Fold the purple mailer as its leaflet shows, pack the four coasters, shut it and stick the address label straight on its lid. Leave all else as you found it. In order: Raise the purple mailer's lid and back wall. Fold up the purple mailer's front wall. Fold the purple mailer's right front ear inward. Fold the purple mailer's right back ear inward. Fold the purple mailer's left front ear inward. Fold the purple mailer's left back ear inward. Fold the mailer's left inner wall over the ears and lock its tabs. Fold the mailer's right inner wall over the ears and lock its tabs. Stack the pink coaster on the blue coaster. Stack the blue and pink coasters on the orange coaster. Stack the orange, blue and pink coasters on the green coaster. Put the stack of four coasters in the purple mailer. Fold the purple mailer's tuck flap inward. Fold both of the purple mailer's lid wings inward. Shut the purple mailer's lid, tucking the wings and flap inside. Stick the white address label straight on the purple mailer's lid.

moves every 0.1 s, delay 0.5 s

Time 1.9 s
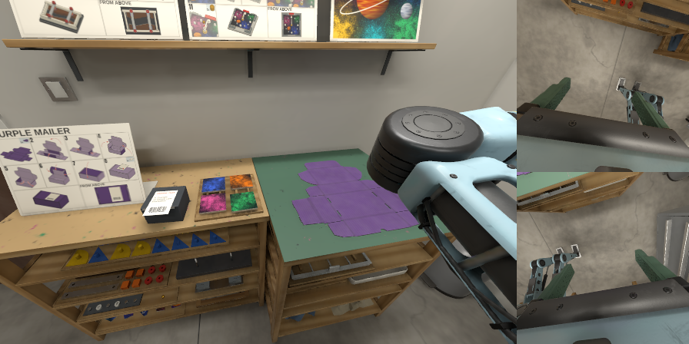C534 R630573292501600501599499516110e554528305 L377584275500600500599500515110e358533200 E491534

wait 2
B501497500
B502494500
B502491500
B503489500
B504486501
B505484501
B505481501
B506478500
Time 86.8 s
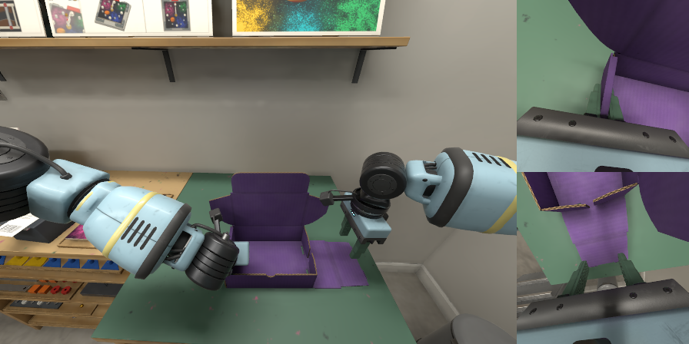C534 R561603319500600500500500600053e619540273 L480619326500580560600500500009e416532297 E502534

hold
hold
hold
hold
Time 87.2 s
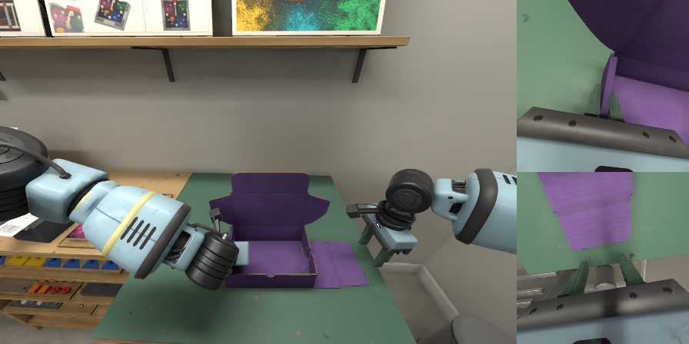C534 R575612319499600500497500600053e628545264 L480618326500580560600500500009e416532297 E502534

R499501502
R499501503
hold
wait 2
R500509500499501500507
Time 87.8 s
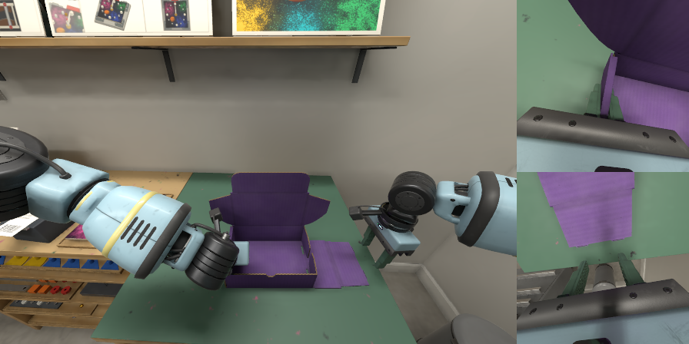C534 R577613319499600500496500600053e629546263 L480618326500580560600500500009e416532297 E502534

R500517499
R500519500
R500516501
R500512501e499501501
R500508501
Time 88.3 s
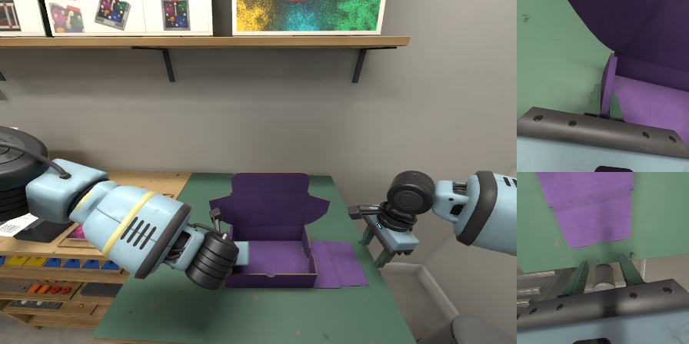C534 R577613319499600500496500600053e628546264 L480618326500580560600500500009e416532297 E502534

R500504501
hold
hold
R499502501
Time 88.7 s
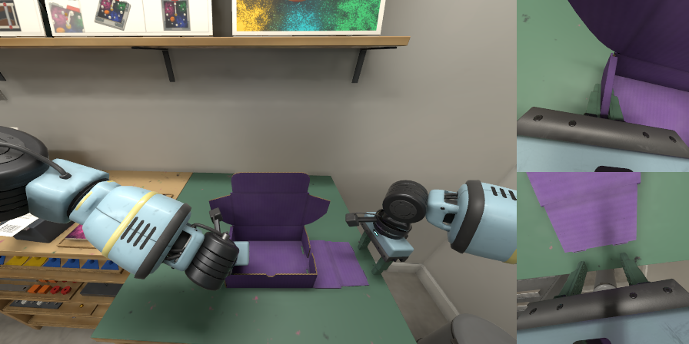C534 R577620319499600499497501600060e628549264 L480618326500580560600500500009e416532297 E502534

R497501501
R492501501
R489501501
R490501501
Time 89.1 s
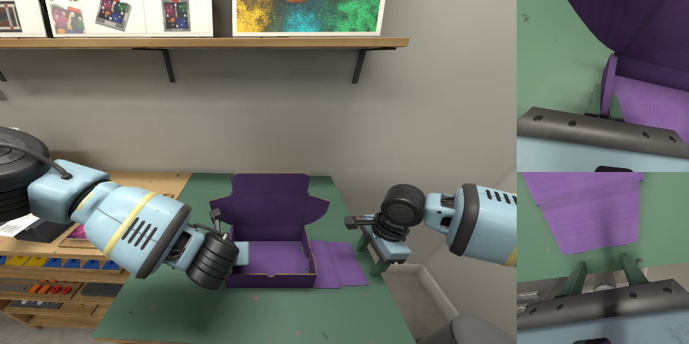C534 R577622319499600499497500600060e628549264 L480619326500580560600500500009e416532297 E502534

R494501501
R496501501500500501500
hold
hold
R497497501
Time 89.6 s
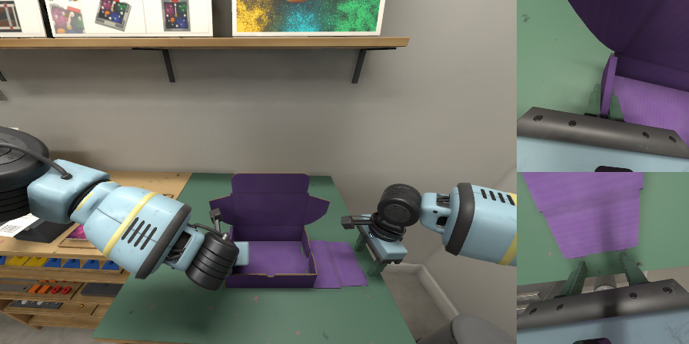C534 R575622319499600499497501600060e627549266 L480619326500580560600500500009e416532297 E502534

R496494501501499501500
R496494501506499501500
R496496501509499501500
R495497501508500503500
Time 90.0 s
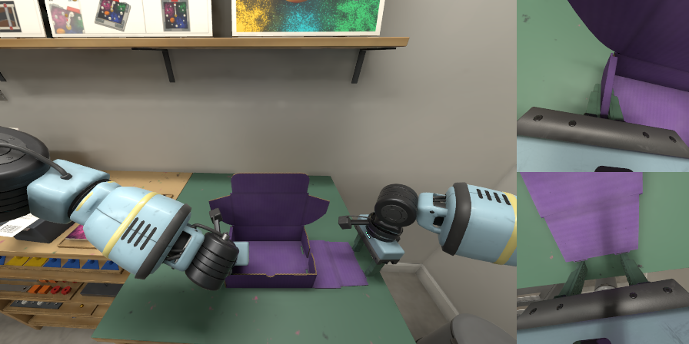C534 R573622319499600499498501600060e626549266 L480619326500580560600500500009e416532297 E502534

R495499501506501506500
R496500501503503509500
R496499501500504512500
R495499501498502518500
